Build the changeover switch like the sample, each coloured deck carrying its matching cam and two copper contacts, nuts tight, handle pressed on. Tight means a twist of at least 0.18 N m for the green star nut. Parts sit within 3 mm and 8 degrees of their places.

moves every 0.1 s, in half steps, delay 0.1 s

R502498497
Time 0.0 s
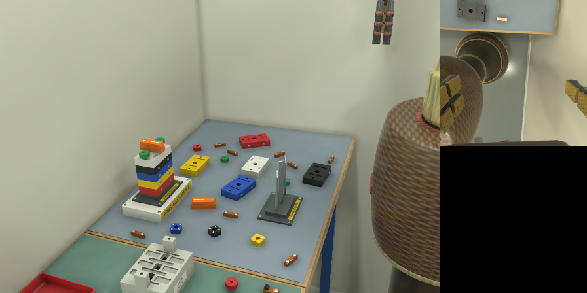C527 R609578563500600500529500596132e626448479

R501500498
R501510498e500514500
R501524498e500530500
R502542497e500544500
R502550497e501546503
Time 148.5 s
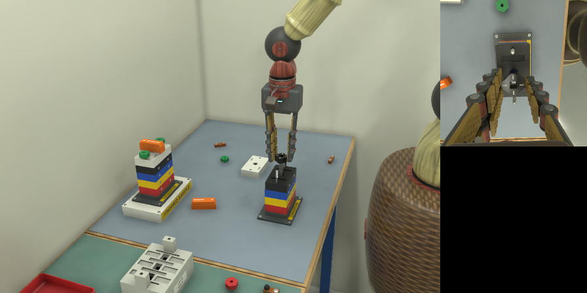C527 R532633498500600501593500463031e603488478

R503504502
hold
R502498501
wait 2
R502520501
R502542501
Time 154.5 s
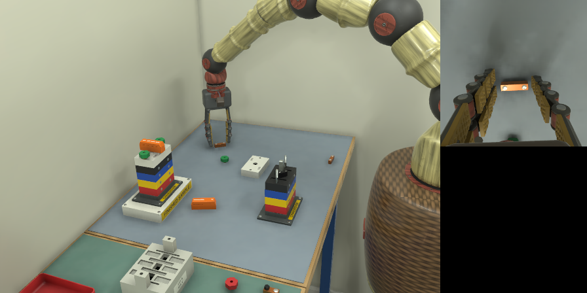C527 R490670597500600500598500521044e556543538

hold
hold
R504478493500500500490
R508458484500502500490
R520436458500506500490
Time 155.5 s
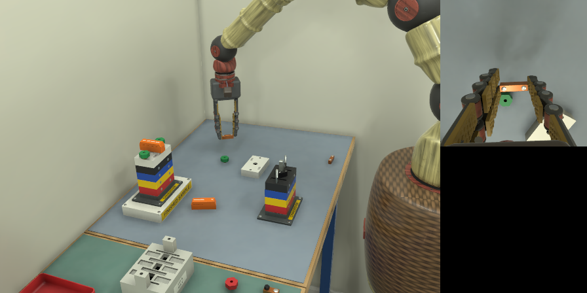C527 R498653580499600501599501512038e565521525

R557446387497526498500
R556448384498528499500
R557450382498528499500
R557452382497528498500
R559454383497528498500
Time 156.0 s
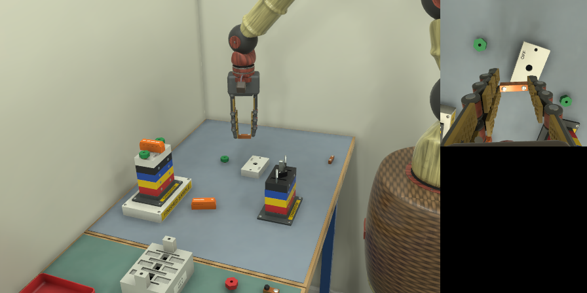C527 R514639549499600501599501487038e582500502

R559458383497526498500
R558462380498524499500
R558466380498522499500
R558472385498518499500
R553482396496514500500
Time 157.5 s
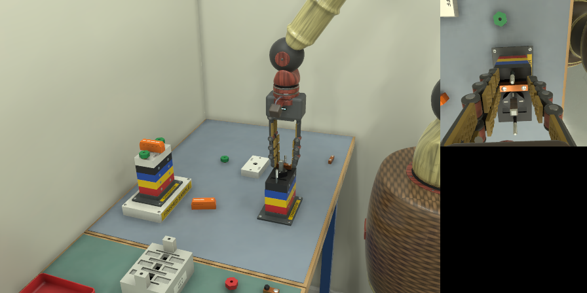C527 R536640505500600499592500462038e599491482

hold
hold
hold
R503498502
hold
R502498504
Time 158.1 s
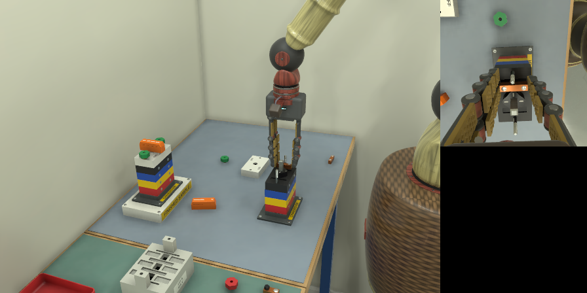C527 R536641505500600499592500462038e599491482

hold
hold
hold
R503500499
R503504499
R503508499
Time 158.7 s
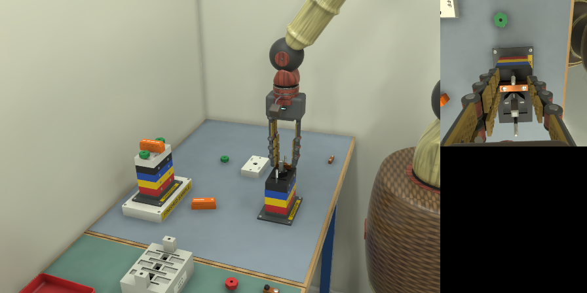C527 R536641505500600499592500462038e599491482

R503508499
R503506499
R502502501
hold
hold
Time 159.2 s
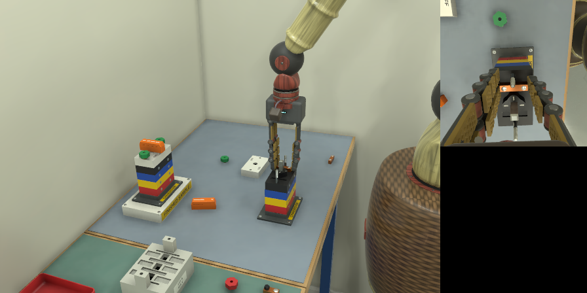C527 R536643505500600499592500462038e597492483

hold
R503498499500500500510
hold
hold
hold
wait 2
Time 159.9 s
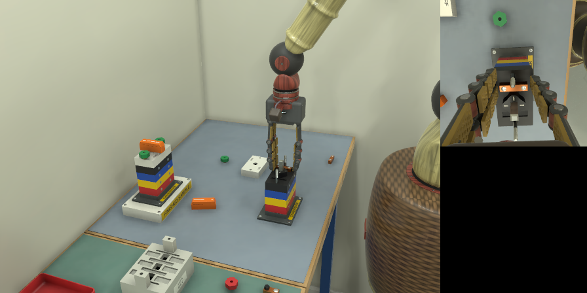C527 R536643505500600499592500462049e597492483

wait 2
R503474502
R505452503500498500503
R514434516
R527434532500494500500
R548448562500478500500
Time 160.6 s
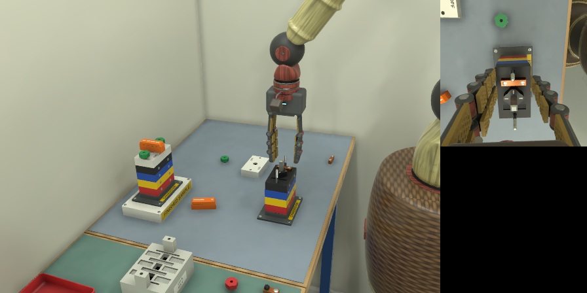C527 R537634507500600499593500463049e606488480

R566470586500458500500
R580496601500438500500
R583514608501424498500
R583528608501412498500
R582538605503406499500
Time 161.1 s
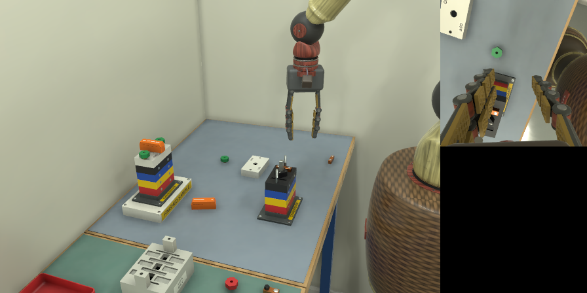C527 R552630526499600498600501501051e612487483

R583550601503404499500
R579558599506406499500
R574570593504412498500
R567578584503424499500
R555582566503442499500
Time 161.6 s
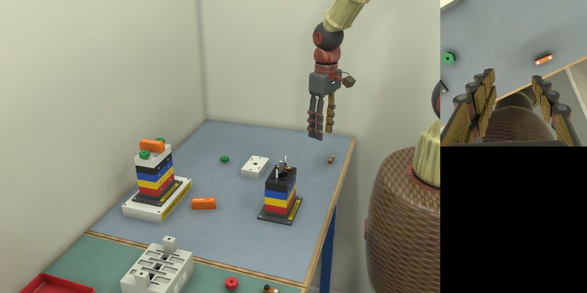C527 R572645554500600498564502577052e608494503

R539580547504462500500
R521564523504480498500
R509546508
R501522498
R500508496
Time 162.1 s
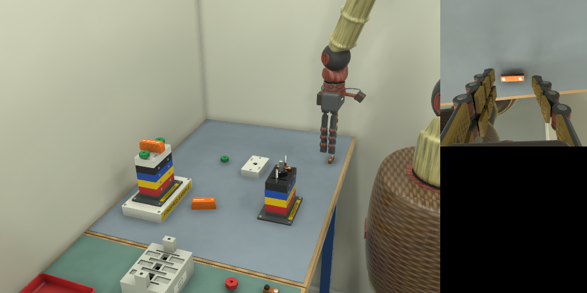C527 R579661563500600499544501590052e604502516

R501498498
hold
hold
hold
hold
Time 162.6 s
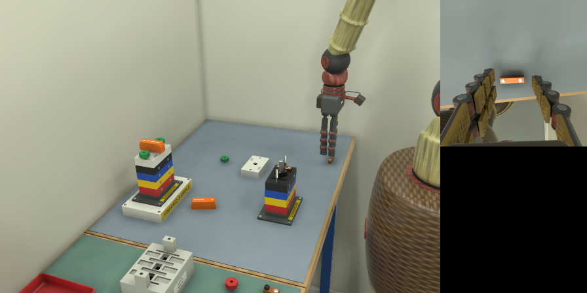C527 R579662563500600499545500590052e604502516

R499496494
hold
hold
hold
R502510497
R502524497
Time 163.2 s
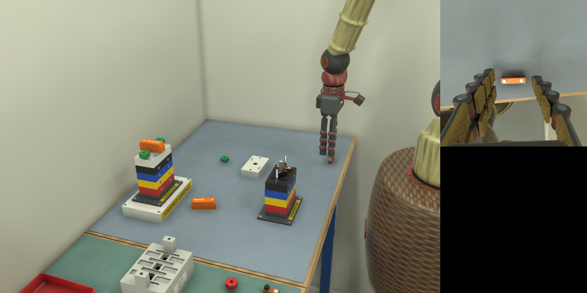C527 R578662562500600500545500590052e604503516

R502530494
R499524497502500501483
R502516497
R502512497
hold
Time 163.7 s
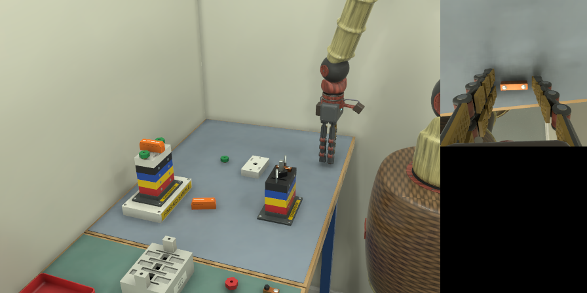C527 R579669562500600500545500590052e602506520

R501500498
hold
hold
hold
hold
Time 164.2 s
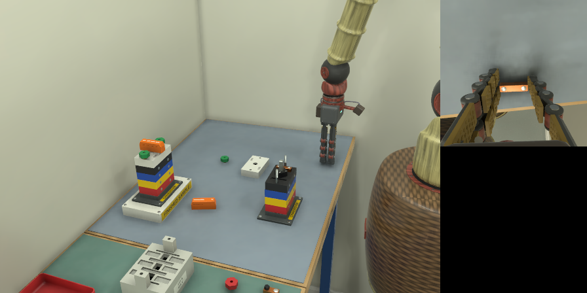C527 R579669562500600500545500590039e602507520

hold
R502498497500500500494
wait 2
R500476496500502500490
R497452491500506500500
R483422475500518500500
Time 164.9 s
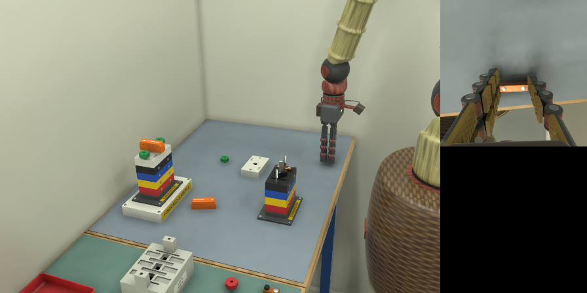C527 R578665561500600500546500589038e603504517

R469408452500530500500
R453404432500544500500
R445410419499554502500
R439418411497564501500
R434424407497570501500
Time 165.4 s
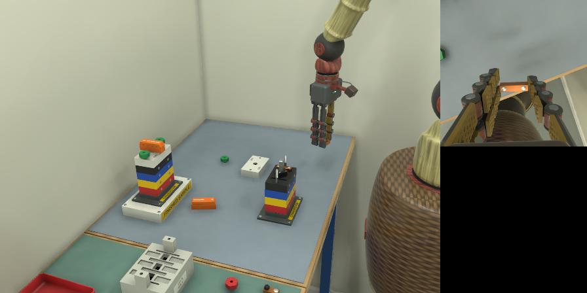C527 R567644545500600501576499565038e608492495

R431430403497574501500
R432436399496574502500
R430442398496574502500
R429448397496574502500
R425456395497570501500
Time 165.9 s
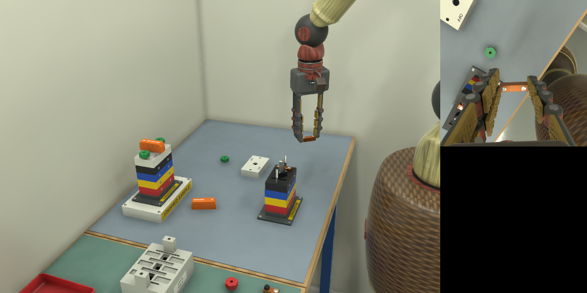C527 R550629520501600501600499507038e613487480

R425466392497564501500
R427482396497552501500
R433498404498542503500
R451522425496528502500
R466542449496518502500
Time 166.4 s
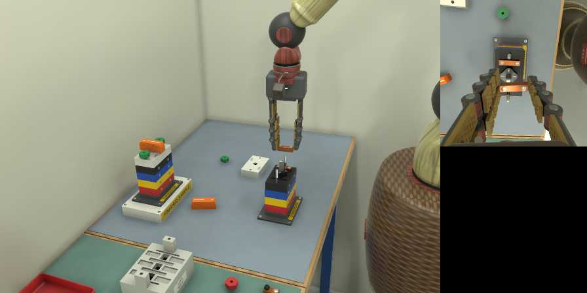C527 R534625498501600501595500467038e610486476

R485558476
R495560492
R502550501
R503534502
R502516501
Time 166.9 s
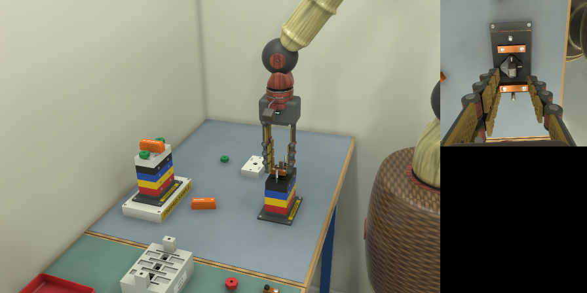C527 R531639493500600499593499463038e599490478

hold
hold
hold
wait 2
R502496504
R504496505
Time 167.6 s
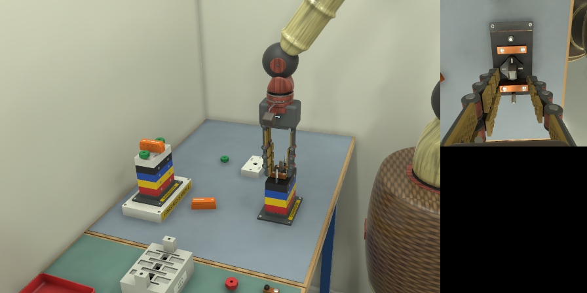C527 R531640493500600499593499463038e597491478

hold
R503498502
hold
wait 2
R502500501
R502504501
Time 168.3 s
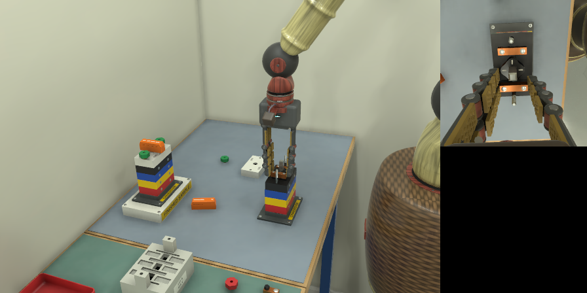C527 R531641493500600499593500463038e597491478

R503506502
R503506502
R504506500
R503506499
hold
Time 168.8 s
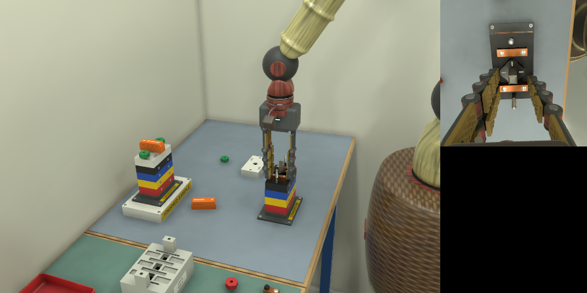C527 R531643493500600499593499463038e595492479

hold
hold
R503498502500500500510
hold
hold
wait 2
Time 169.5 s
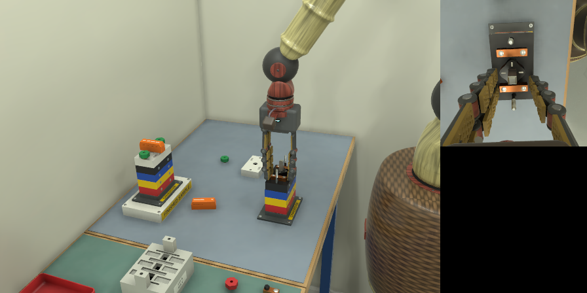C527 R531643493500600499593499463047e595492479

hold
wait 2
R502476501
R502452501500500500521
R501426506
R501420513
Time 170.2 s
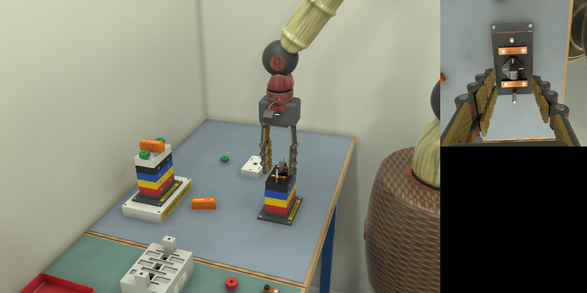C527 R531636493500600499593500463049e601489477

R497432534
R491458558
R484492592500502500500
R480518613500504500500
R479538622
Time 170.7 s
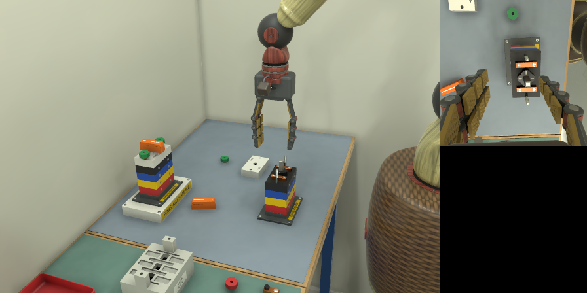C527 R527628510500600499592500462070e600489482

R480550620503504499500
R482560617
R482566612503504502500
R482574610503504502500
R483578603
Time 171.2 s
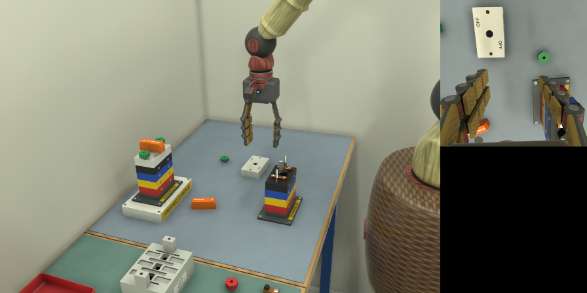C527 R521643539500600499591500459070e584499500

R486578584502502501500
R490572563502502501500
R494558534
R497540515
R499520502
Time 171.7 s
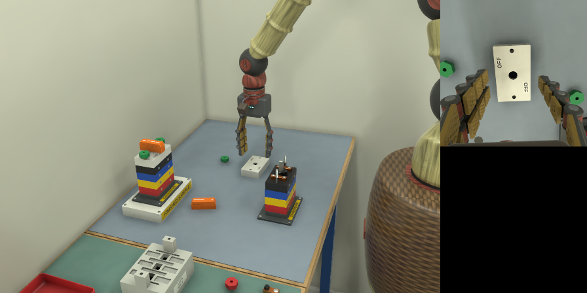C527 R519659553500600498591499458070e575510512

hold
hold
hold
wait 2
R500498496
R502496494
